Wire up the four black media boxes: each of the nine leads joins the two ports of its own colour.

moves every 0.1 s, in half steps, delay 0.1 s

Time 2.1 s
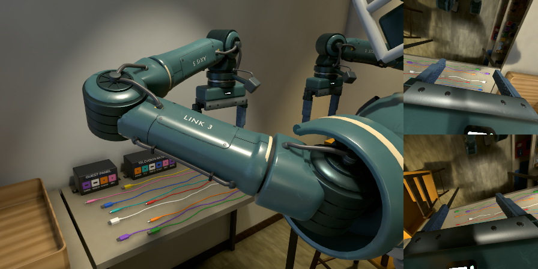C520 R588565450499600500415499447110e661523456 L510563408500600500415500448110e467527349

B515492502
B523488502
B531485503
B538482504
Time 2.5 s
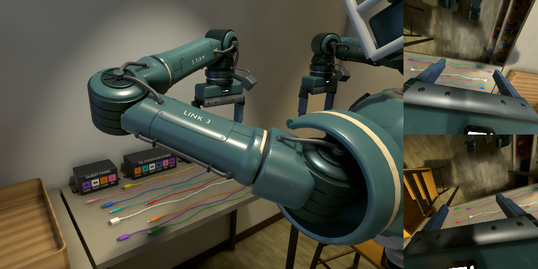C520 R587565456499600500415500447110e660523463 L510563414500600501415500447110e467527355

B544478505
B549475505
B553473506
B557472506
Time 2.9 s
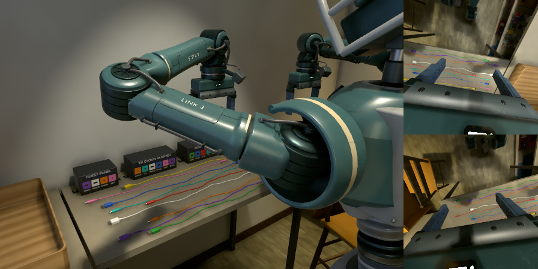C520 R583565477499600500416500446110e657523484 L507563433500600501416500446110e465527373

B559471506
B562469507
B562469507
B563469507
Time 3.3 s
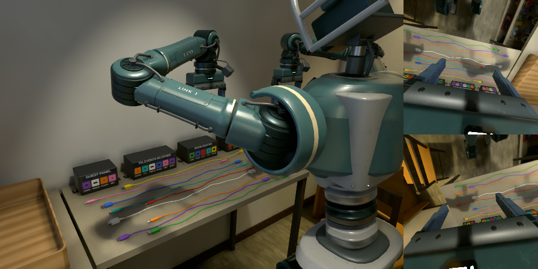C520 R578565505499600500417499444110e651523514 L502563460500600500417500445110e462527400

B563469506
B559471506
B557472506
B553474506
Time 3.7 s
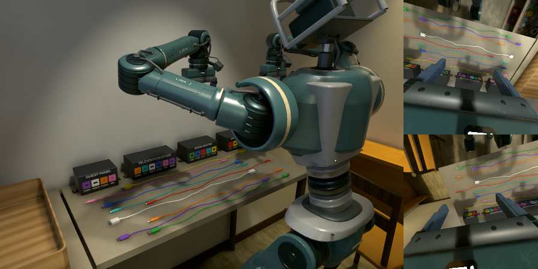C520 R572565535499600500418499443110e645523545 L497563489500600500418500443110e458527427

B547476505
B542478505
B537482504
B530485503
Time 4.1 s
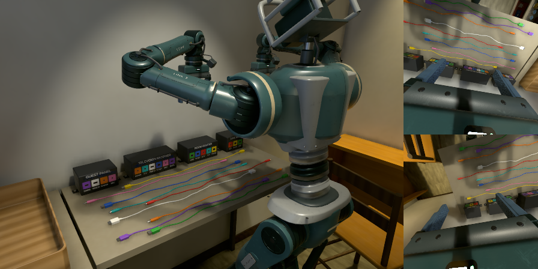C520 R566565561499600500419499441110e640523570 L492563513500600500419500442110e454527449

B523488502
B515492502
B508496501
hold
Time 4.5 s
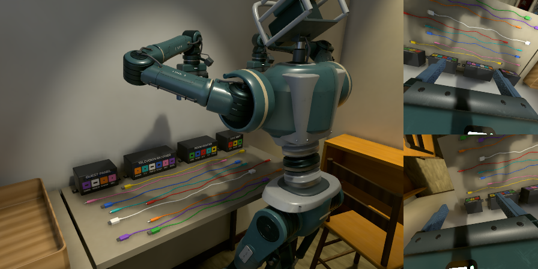C520 R564565571499600500420499441110e637523582 L490563523500600500419500441110e453527459

hold
hold
hold
hold
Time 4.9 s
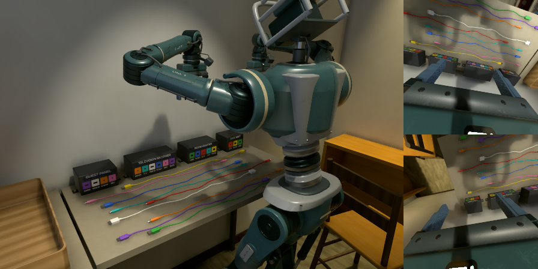C520 R564565571499600500420499441110e637523582 L490563522500600500419500441110e452527460

hold
hold
R498516508500510500460 L481514495500490500460
R497534518500522500460 L462530490500478500460
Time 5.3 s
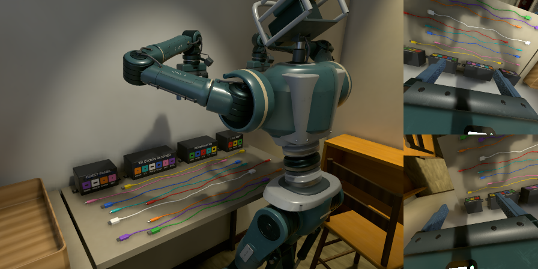C520 R564565571499600500420499441110e637523583 L490563523500600500419500441110e452527460

R494546526500530500460 L447542484500470500460
R495554528500534500460 L439548482500466500460
R496558530500536500460 L436552482500464500460
R495558528500536500460 L437552483500464500460
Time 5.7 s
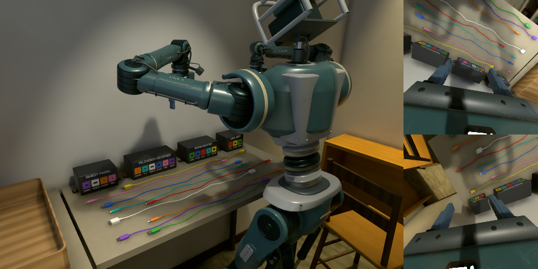C520 R563576577500600500408499462076e637526584 L478572519500600501436500423078e450533452

R495556528500536500460 L439552482500464500460
R495556528502538499463e496514505 L439554482500464500466
R495558528502538499500e496512505 L439554482498464501500
R494558526501536502500 L440556484498464501500
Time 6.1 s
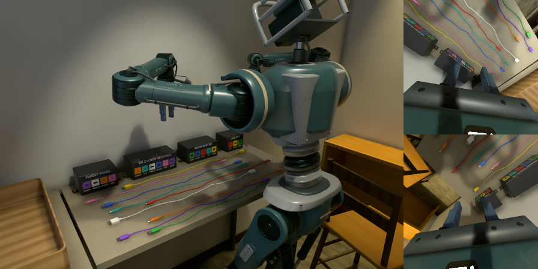C520 R562588583500600500401500489040e636531585 L465584515500600500459500409042e448539443

R495558524501534502500 L443556485501464502500
R495560524500536500500 L443558482501464502500
R496560521500536500500 L443558482500464500500
R497558523500536500500 L444560484500464500500
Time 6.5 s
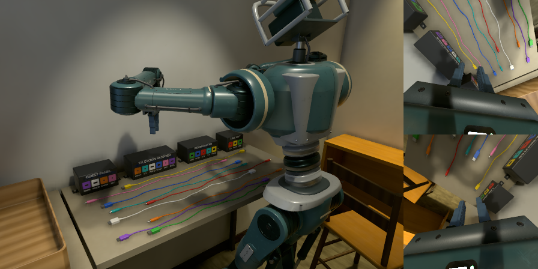C520 R561601588500600500401500516026e635535587 L452597512500600500485500401030e448544437

R496560521500536500500 L448562486501464502500e501512490
R496560521501536502500 L448562486501466502500
R497562518503536501500e489516504 L448564486500464500500
R498562517500536500500 L453566486500464500500
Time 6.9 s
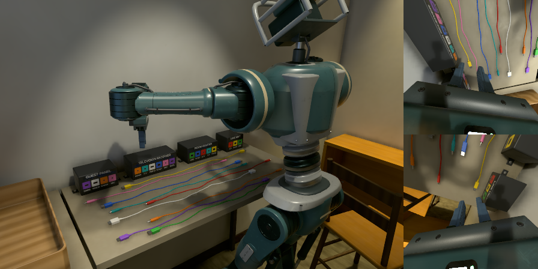C520 R560614593499600500410500543026e633541588 L440610509500600500512500401030e448547434

R496560516500536500500 L456568488500464500500
R497560515500536500500 L458570487500464500500
R498560513500536500500 L462570490501466502500
R499560510500536500500 L466570490501466502500
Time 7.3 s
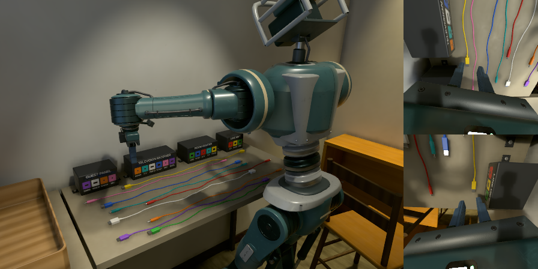C520 R559628596500600499425500566026e629546589 L430626506501600500539500408030e448552434

R498554508501532502500 L474564492500470500500
R498546508503526501500 L480556493500474500500
R500526504500514500500 L489532497501486502500
R500508500500504500500
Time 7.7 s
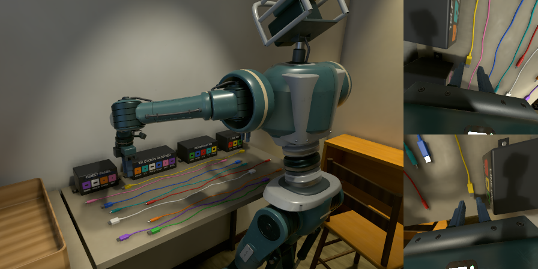C520 R559639598500600500441500581026e626551589 L425639504500600500558500418030e448557437

R500498500
L500498500500500500500
R497500499 L498504501500500500497
R482506489505502504500 L498522504505506504500
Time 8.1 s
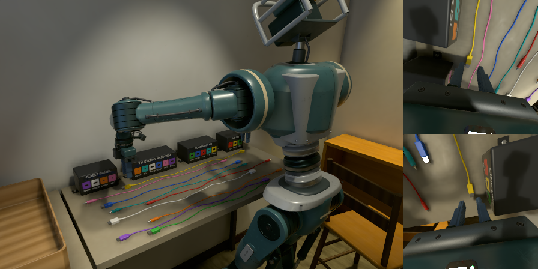C520 R559639598500600500441500581026e626552589 L425639504500600500558500419030e448557437

R469514483508502507500 L497540506508510507500
R476526486 L499548505507508505500
R491536496503500501500 L499546503
R500542500e487514498 L500538500e498508517
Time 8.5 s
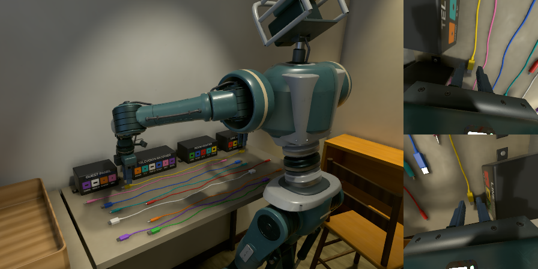C520 R555642595497600504442495581026e622554589 L424646505497600505554506416027e449560437

R500540500e487514501 L500528500e501506513
R500534500 L500520500
R500528500 L500516500
R500522500 L500510500
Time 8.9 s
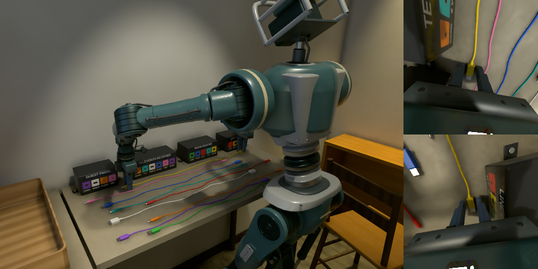C520 R554651595497600504442495581026e620557589 L424653505497600505554506416028e449562440

R500516500
R500510500
hold
R500504500500500500474 L500506500500500500473
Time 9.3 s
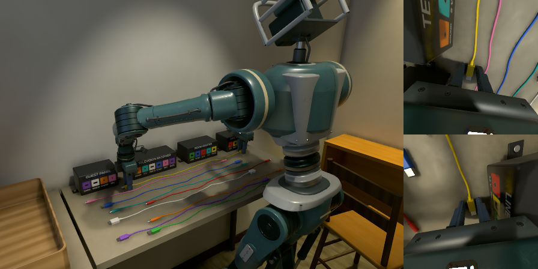C520 R555654595497600504442495581026e619559589 L425653505497600505554506416027e449562440

hold
hold
hold
hold
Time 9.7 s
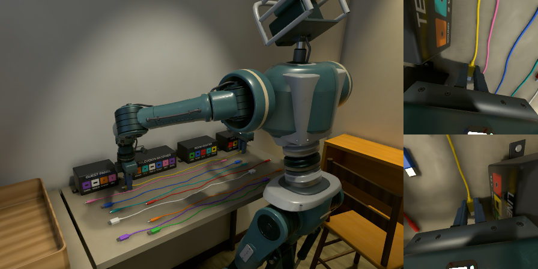C520 R555654595497600504442495581014e619559589 L425653504497600504554505416014e449562440

hold
hold
hold
R498498504 L502480499501504502500
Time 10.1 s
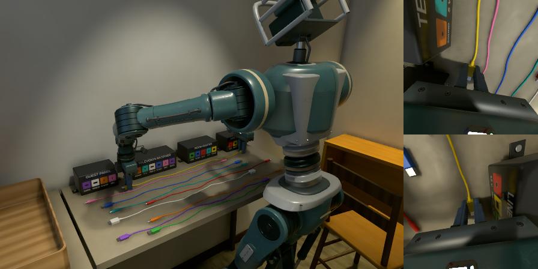C520 R555654595497600504442495581014e619559589 L425653505497600504554505416014e449562440

R498494501 L509454492501508502500
R501486497 L521428485500518500500
R504480495500498500500 L534418487499526498500
R502482496500486500500 L550432506497530499500
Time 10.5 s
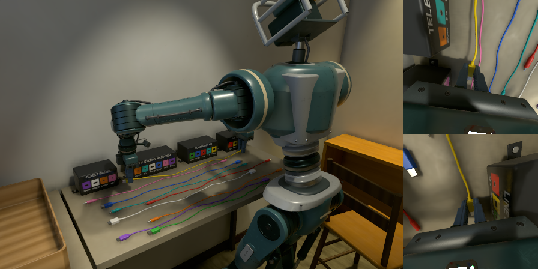C520 R555652595497600504442495581014e619558589 L428642503497600505545506411014e449558434

R501484497500472500500 L562454527497530499500
R501484495499466498500 L567478540497528499500
R501484495499464498500 L571490547499528498500
R502484496499464498500 L570498549500528500500e496498544
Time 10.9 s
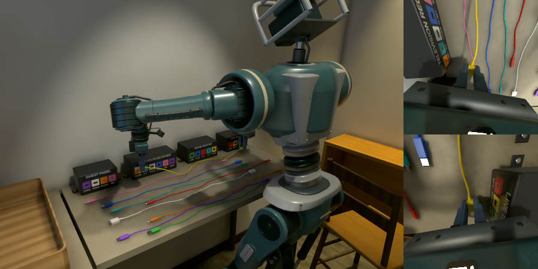C520 R555648594497600503427495568014e621556589 L441633509498600504524504403014e449555434

R502484496499462498500 L571502551500528500500e496496553
R502484496499464498500 L570502552500526500500e499502558
R502486496499464498500 L569502550497526499500
R501484495499464498500 L570502549499528498500
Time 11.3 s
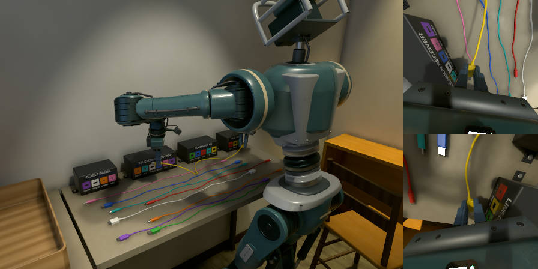C520 R556645593497600502411496545014e622554589 L457633520499600504504504400014e448555445

R501484495499464498500 L570502549500528500500
R502484496500464500500 L571502551500528500500
R502484496500464500500e498482501 L569502550500528500500
R501484497501464497500e500486500 L569500550500528500500
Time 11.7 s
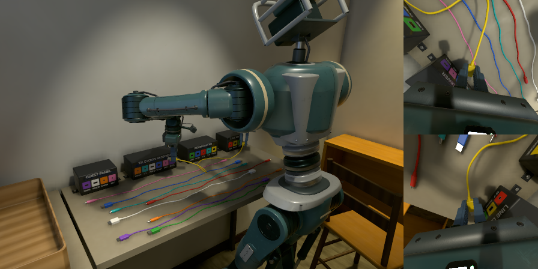C520 R556641592497600501402497519014e623552589 L472634531499600503482503402014e449557458

R501484497501464497500e498490501 L569500550500526500500
R499484498499464498500e498490501 L569502550498526501500
R496486500499466498500 L569502550498528501500
R493492504499464498500 L570500552500528500500
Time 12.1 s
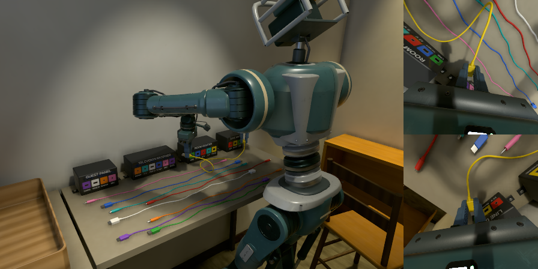C520 R556638591498600501400498491014e623549589 L487634542499600502463502407014e454559473

R493502508499464498500 L569502550499526498500
R492508509499464498500 L569502550499528498500
R492510509500464500500 L569500550500528500500
R492512507500464500500 L570500549500528500500
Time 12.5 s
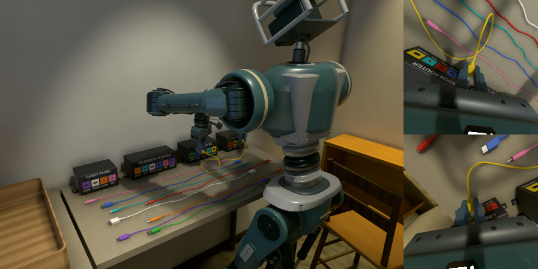C520 R554638593499600500406499465014e621549590 L502634553500600501444501417014e462561488

R493512508502466499500 L569502550500528500500
R493514508501474497500 L571504554500528500500
R494516506499482498500 L571508558500530500500
R498516504500490500500 L550522559500528500500
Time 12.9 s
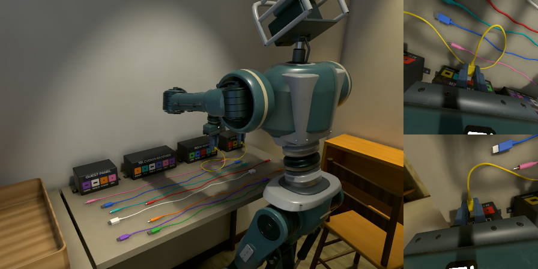C520 R553641595500600500416500446014e619551590 L516635563500600501429501429014e475562502

R498516501 L527536554500524500500
R498514501 L507544535500514500500
R498508501 L496540516
R500504500 L495522503
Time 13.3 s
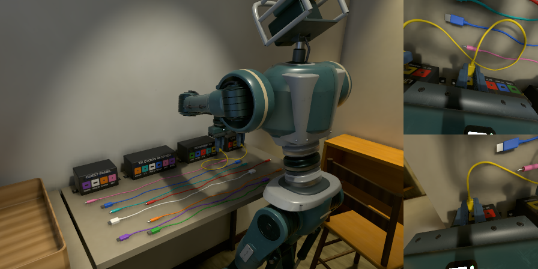C520 R552644595500600500418500442014e617553590 L523643574500600500418500443014e488567510

L498506501
hold
hold
R498500501 L499500503
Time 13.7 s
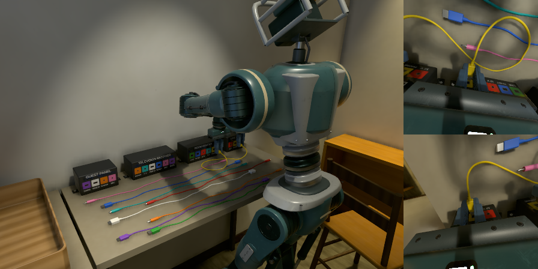C520 R552645595500600500418500442014e617553590 L522644575500600500418500442014e489568510

R497500502497500499500 L499500505
R494500506 L496500509501500502500
R493500508 L494498510
R493500508 L492498509
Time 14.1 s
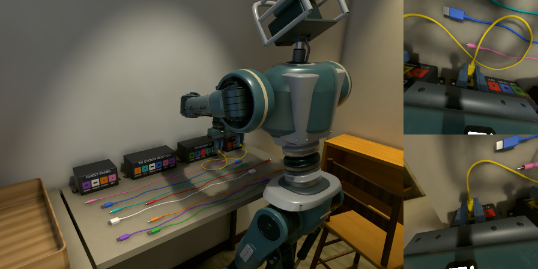C520 R552645596500600499418500442014e616553590 L522644576500600500418500442014e490569511

R493500511 L492500509
R488500516504500502500 L490500515503500501500
R484500523505502504500 L487502521504500502500
R483500526505502504500 L484502523505500504500
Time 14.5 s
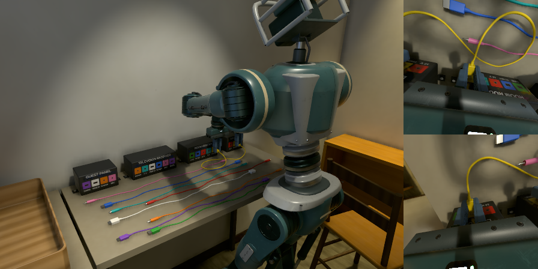C520 R550645598500600499418500442014e615554589 L520644578499600501418500443014e491569511

R480500530507500505500 L481502527507500505500
R481500527 L483502526
R484500523506500506500
hold
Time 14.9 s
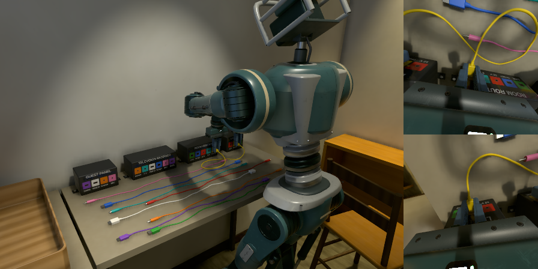C520 R550645599500600500418500442014e613555589 L520644579498600501418499443014e493569512

hold
R493500511501500502500 L494500510502500499500
R500500500498502501510 L500500500499500498510
R501500497497502499509 L502500499499500498509
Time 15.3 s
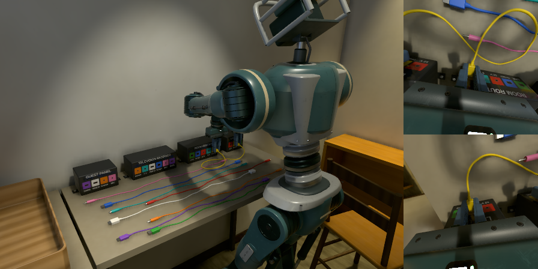C520 R550645599500600500418500442014e614555589 L520644579499600500418499443014e493569512

hold
L502500499
L502496499
R500496500 L499476498500498500500
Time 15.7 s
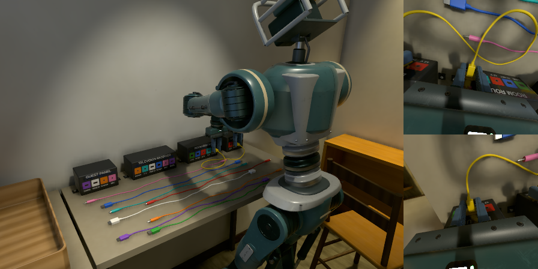C520 R549645599500600499418500443023e614554590 L520644579500600500418500443023e493569512

R500492500 L492456493500492500507
R500486500 L465458472500480500500
R500482500 L438472448500470500500
R500482500500504500500e503482501 L423488436500466500500
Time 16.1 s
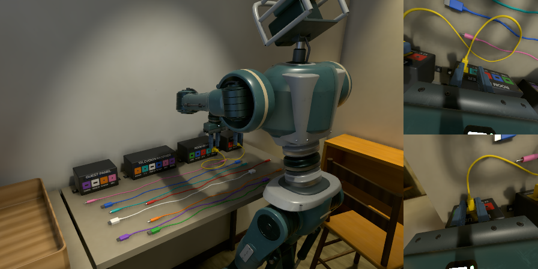C520 R550643599500600499418500443023e615554589 L515637575499600500424500435030e486564510

R500482500500510500500 L421496432500464500500
R502484499500522500500 L426500437500466500500
R502486499500534500500 L431500441499468498500
R502486496500538500500 L433500444499468498500
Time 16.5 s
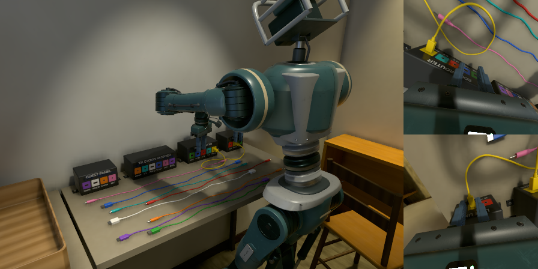C520 R550639599500600499412500453023e615551590 L499636561499600501444500417030e469562496

R503486494500538500507 L433500444500470500500
R505490493500538500500 L433500444498470501500
R507492492500538500500 L433500444498470501500
R507496489500536500500 L433500444500470500500
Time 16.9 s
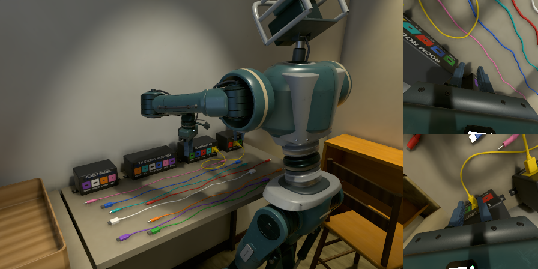C520 R550637597500600499403500477030e617549590 L486635550500600501462500407030e458561482

R509498488502536499500 L432500442500468500500
R509500488502538499500 L435500443500470500500e474488434
R510502490500540500500 L432500442500470500500e477484437
R509504488500538500500 L433500444500470500500e483494438
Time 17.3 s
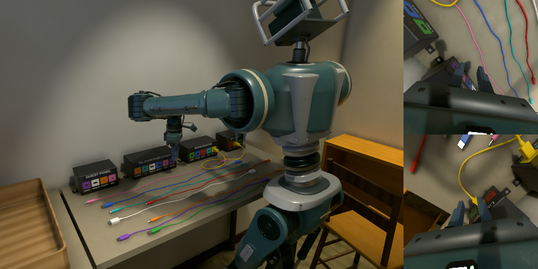C520 R552636595500600499400500509030e619549590 L469636536499600501487501401030e452559467

R509504488500538500500 L432500442498468501500e486496436
R509504488500538500500 L432500442498468501500e489492437
R509506488500538500500 L433500444500470500500
R509506488500536500500e505498501 L433500444500470500500
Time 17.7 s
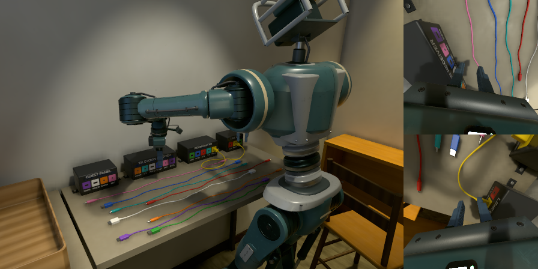C520 R554637592500600499407500537030e621549590 L454635523499600501511501401030e449557453

R509506488500536500500e505498501 L432500442500468500500
R508504491500538500500e505500501 L435502443500470500500
R507506489500538500500e504500500 L435504443500470500500
R507506489500538500500 L432508442498468501500
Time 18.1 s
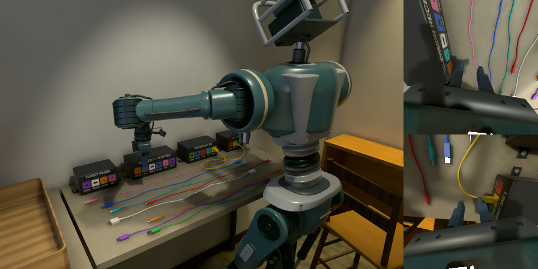C520 R556638590500600499419500559030e622549590 L442636512499600501531501405030e448556441

R509506488500538500500 L433512444498470501500
R508506491500534500500 L442514453500474500500
R506506494500528500500 L452512461500478500500
R502502496 L474506478500488500500
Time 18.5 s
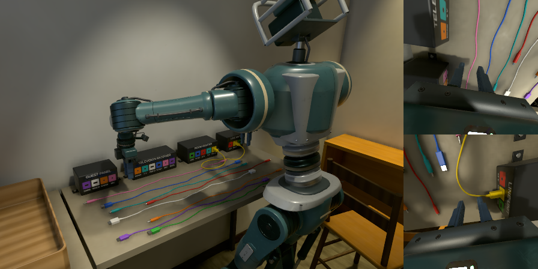C520 R558639587500600499441500580030e624549589 L426638500500600500553500415030e449556433

R501500497500504500500
L500500500
hold
hold
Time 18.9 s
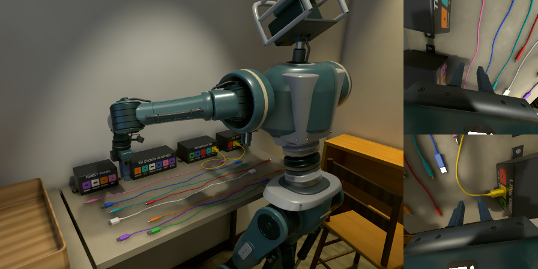C520 R558639587500600499444500583030e624550589 L424639498500600500556500417030e449556432

B500504500
B500510499
B501517498
B501523497
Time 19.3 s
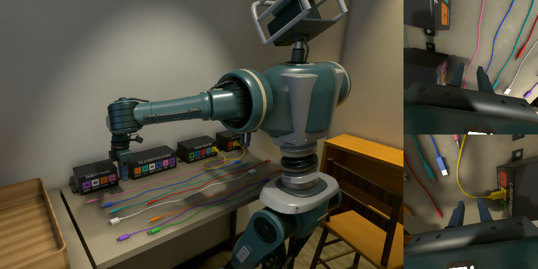C520 R556639585500600499444500583030e623550588 L422639497499600500556500417030e448556431

B501528497
B501531496
B502533496
B502534496
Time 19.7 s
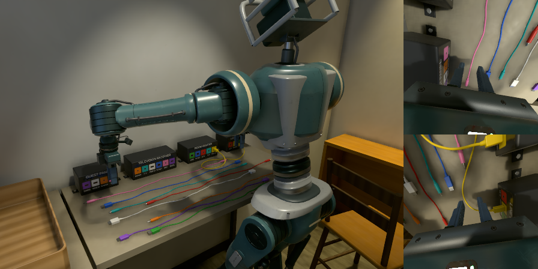C520 R549639580500600499445500583030e614550581 L414639492499600500555500416030e438556426

B501532496
B501529497
B501525497
B501519498
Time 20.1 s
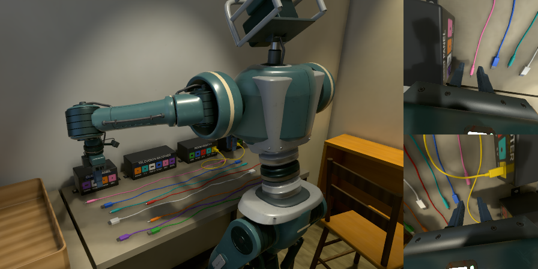C520 R537639571500600500446500584030e604550573 L401639485500600500554500416030e425556419

B501513498
B500506499
hold
hold
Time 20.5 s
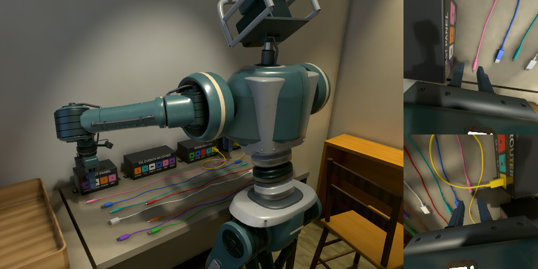C520 R533639569500600500446500584030e599550570 L397639484500600500553500415030e420556417

hold
hold
hold
hold
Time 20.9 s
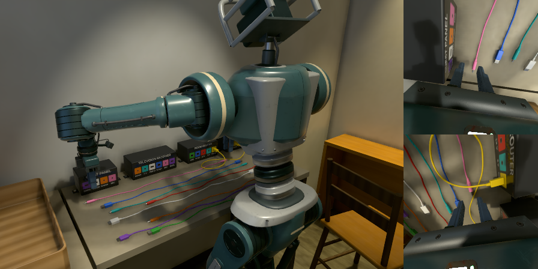C520 R533639569500600499446500584030e600550570 L397639484500600500553500416030e420556417

R472502484500498500484 L497506479500496500494
R443506466500496500500 L492514463502492499500
R431506457500496500500 L494528469
R438508462500496500500 L497536490
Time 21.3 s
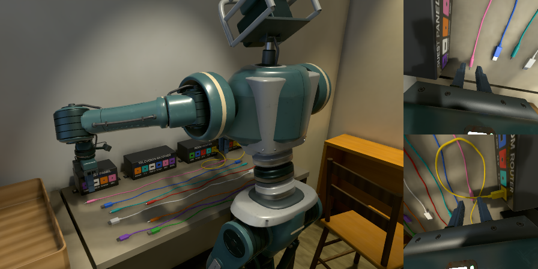C520 R526640564500600499445500583030e594551570 L396641479500600501556501417024e421556414

R463522475 L500540500
R486534492 L501540502
R497542499 L502536499
R501540502 L500528500
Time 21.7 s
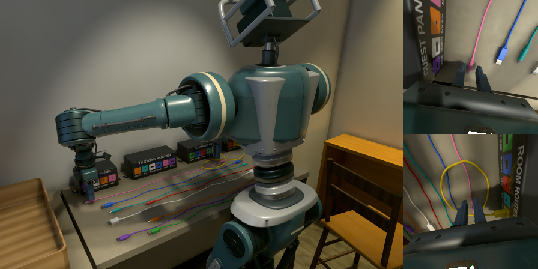C520 R519646560500600499443501582014e584554570 L396650478500600501556501417024e421559415

R502534499 L498520501
R500526500 L500516500
R500520500
R500512500500500500503 L500504500
